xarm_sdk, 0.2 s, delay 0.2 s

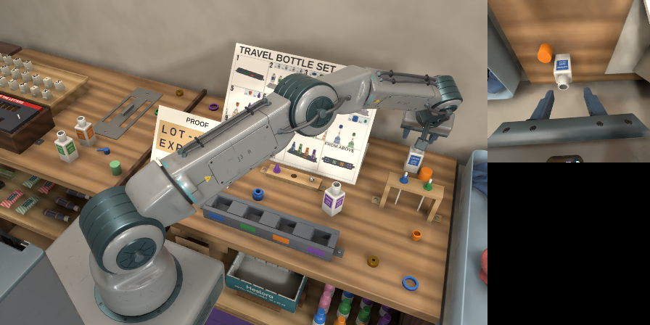R 728 -422 121, 48 4 -88, -7 100 0, 54. Base. Camera -251 -364 832, 66 31 -68, 42 -91 0
arm.set_servo_cartesian([728.0, -421.6, 121.5, 179.9, 28.7, -175.9])
arm.set_gripper_position(416)
base.move(0.0, 0.0, 0.0)

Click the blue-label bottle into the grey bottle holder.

arm.set_servo_cartesian([742.9, -430.9, 121.3, 180.1, 36.5, -176.5])
